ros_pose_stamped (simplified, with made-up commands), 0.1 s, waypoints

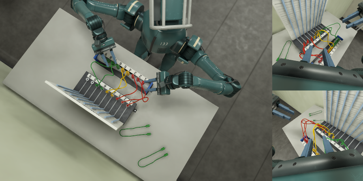R 404 -109 331, 45 65 -61, 82 -57 -1, 34. L 405 116 327, 45 -65 -62, -82 -57 0, 34. Base. Camera 550 146 1187, -11 -7 -99, -54 84 0
right_pose: {position: {x: 0.4039, y: -0.1092, z: 0.3308}, orientation: {x: -0.796, y: -0.413, z: -0.390, w: 0.208}}
right_gripper: {position: 0.0338}
left_pose: {position: {x: 0.4050, y: 0.1155, z: 0.3274}, orientation: {x: 0.797, y: -0.418, z: 0.386, w: 0.203}}
left_gripper: {position: 0.0338}
base: {forward: 0.0000, left: 0.0000, turn_left: 0.000}

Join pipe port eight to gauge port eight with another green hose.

right_pose: {position: {x: 0.4040, y: -0.1098, z: 0.3306}, orientation: {x: -0.795, y: -0.413, z: -0.393, w: 0.208}}
left_pose: {position: {x: 0.4304, y: 0.1676, z: 0.3183}, orientation: {x: 0.798, y: -0.416, z: 0.386, w: 0.202}}
base: {forward: 0.0006, left: 0.0006, turn_left: 0.001}
